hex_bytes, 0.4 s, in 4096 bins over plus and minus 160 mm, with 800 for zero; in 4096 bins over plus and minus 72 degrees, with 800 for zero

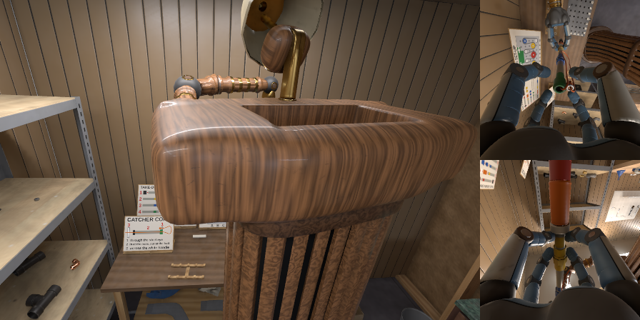R 154 749 1160, -93 0 -36, 25 -71 -66, 34, tips 0 -25 178, 24 0 178, 2 28 177, -29 -2 177. L 149 365 1157, -1 100 1, 85 1 -53, 56, tips 0 38 179, 38 0 179, 0 -38 179, -38 0 179. Base. Camera 1127, 2 39 92, 100 -5 0

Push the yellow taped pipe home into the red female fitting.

8137F1809800800800E688008008008008008008008008008008008007F97FD764800800800B5D800800800800800800800800800800800800800800800
